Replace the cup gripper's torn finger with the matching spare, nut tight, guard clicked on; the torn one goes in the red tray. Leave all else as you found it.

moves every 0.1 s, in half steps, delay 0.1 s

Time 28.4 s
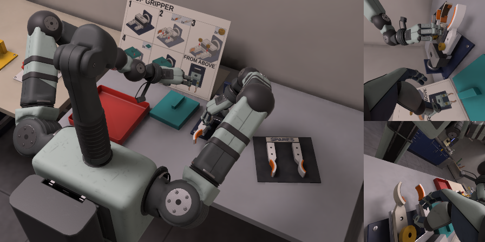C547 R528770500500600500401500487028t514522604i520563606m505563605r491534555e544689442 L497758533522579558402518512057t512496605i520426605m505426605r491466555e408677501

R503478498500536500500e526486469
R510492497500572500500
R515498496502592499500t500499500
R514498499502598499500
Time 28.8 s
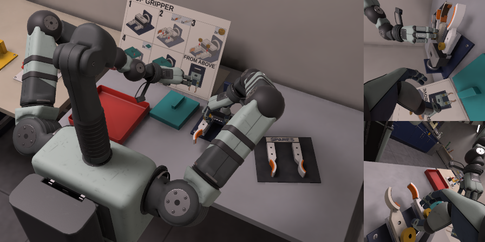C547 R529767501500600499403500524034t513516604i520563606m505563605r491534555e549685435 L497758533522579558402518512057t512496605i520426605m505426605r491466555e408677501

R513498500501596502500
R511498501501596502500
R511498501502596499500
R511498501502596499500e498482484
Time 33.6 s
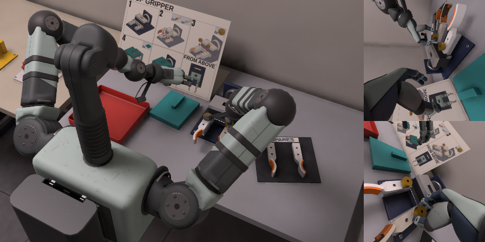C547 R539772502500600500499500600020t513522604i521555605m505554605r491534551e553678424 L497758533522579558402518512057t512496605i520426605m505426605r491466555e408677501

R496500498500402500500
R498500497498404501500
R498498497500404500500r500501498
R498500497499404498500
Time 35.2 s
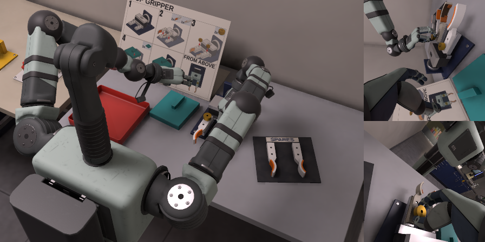C547 R539771502500600500422500437020t513522604i521555605m505554605r491536547e539704452 L497758533522579558402518512057t512496605i520426605m505426605r491466555e408677501

R498498497500500500500
hold
Rt500514496i499491498m501494498
hold
hold
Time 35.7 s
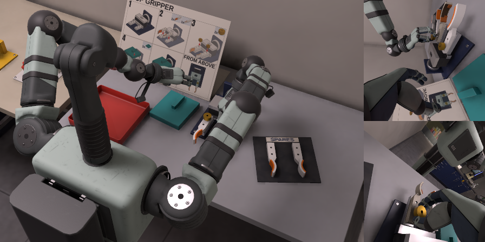C547 R539771503500600500422500437020t512521604i520555606m506554605r491537547e539704452 L497758533522579558402518512057t512496605i520426605m505426605r491466555e408677501

R498498494
hold
hold
hold
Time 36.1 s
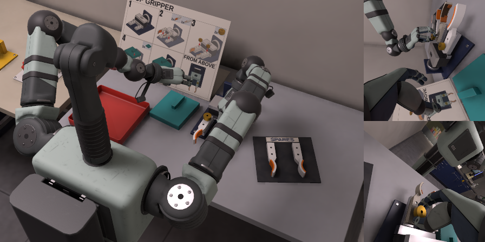C547 R538771502500600500422500437021t512521604i520555606m506555605r491537547e539704452 L497758533522579558402518512057t512496605i520426605m505426605r491466555e408677501

R500486490
R501474482500506500500
R505472471500532500500
R509478460500560500500t502516496i498490497m499492498
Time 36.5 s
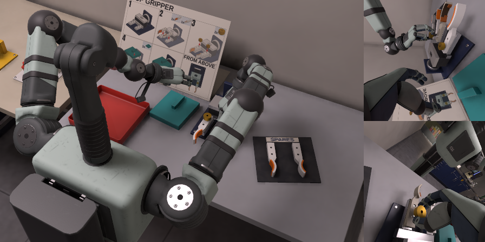C547 R539768500500600500419500441021t512521604i520555606m506555605r491537547e540700450 L497758533522579558402518512057t512496605i520426605m505426605r491466555e408677501

R510484448500576500500t502517495m499492497
R511492443501580502500t502519494i498489496m499491496
R511498440500580503500t502520494m500491496e547444408
R509504441498582501500
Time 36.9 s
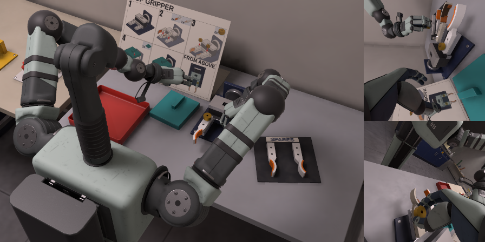C547 R541765490499600500400499493020t512521604i520554605m505554605r491537547e548684436 L497758533522579558402518512057t512496605i520426605m505426605r491466555e408677501

R509510441498582501500
R509516441500582500500
R508530443500580500500
R509544447498578501500
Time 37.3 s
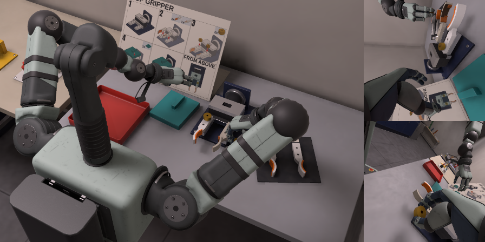C547 R544768478499600499415499552020t512521604i520554605m506554605r491537547e557676414 L497758533522579558402518512057t512496605i520426605m505426605r491466555e408677501

R506558457498568501500
R505566468500552500500
R503566478499528498500t502518495i498491497m500493497
R500558487t502520494i498490497m500492497
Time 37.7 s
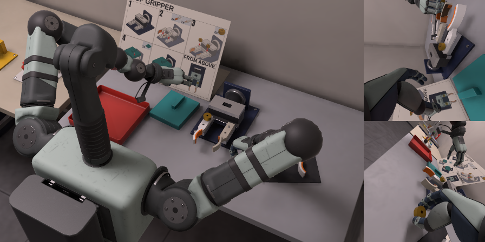C547 R545782469497600499446499584020t512521604i520554605m506554605r491537547e562678404 L497758533522579558402518512057t512496605i520426605m505426605r491466555e408677501

R498540494t502518495i498491497m500493497
R498524497502500499500t502515496i499492498m500494498
R497510500
hold
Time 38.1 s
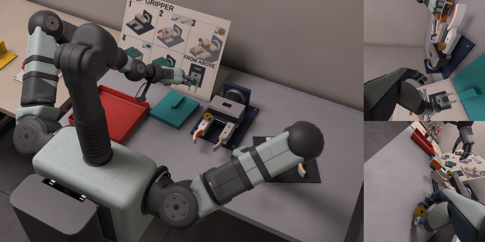C547 R546790468498600499448500585020t513521604i520554605m506554605r491537547e565684407 L497758533522579558402518512057t512496605i520426605m505426605r491466555e408677501

Rt502517495i498491497m499494498
Rt502519495i498490497m499493498
R499502498t502515496i498492498m500494498
Rt500505499i500498499m501498499
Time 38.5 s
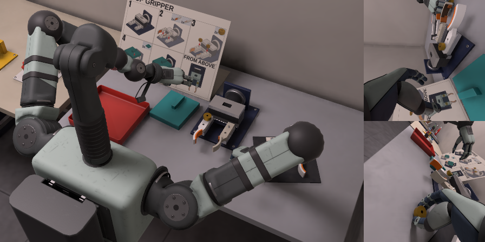C547 R546790468498600499448500585020t513521604i520554605m505554605r491537547e565684407 L497758533522579558402518512057t512496605i520426605m505426605r491466555e408677501

R499500498t500499500i500501500m501501500
hold
Rt500499500i500501500m500501500 L502500493
Ri500501500m500501500 L525504470501506504500
R499496498t500497500i500503500m500503500 L549510443501514507500
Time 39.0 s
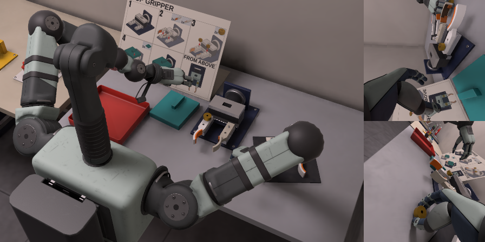C547 R545790468498600499448500585024t513518604i521556605m506555605r491537547e565684407 L498758532522579558402518512057t512496605i520426605m505426605r491466555e409677501

R502482499t500494500i500508500m500509500r500499502e498496488 L563514429500518510500e565500492
R503466500t500491500i500511500m500511500r500498505 L565516425500518510500
R510462502503494500500t500490500i499512500m499512500r500498505 L562516427502518509500
R520464509507484499500t500490500i499511500m499511500r500498505 L561514428502520509500
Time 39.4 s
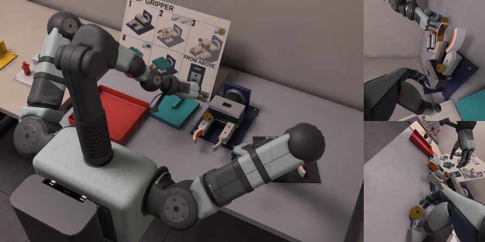C547 R546785468498600500447499585040t513512604i521565606m506565605r491535550e564683404 L511761517523580555404511525057t512496605i520426605m505426605r491466555e422676499

R537468517519462498500t500494500r500499504 L562514430502520509500
R550470521529440495500t500498500 L562514430501518507500
R560478524534428488500 L562516427501518507500
R565484527534428485500 L559514433501518507500e560516475
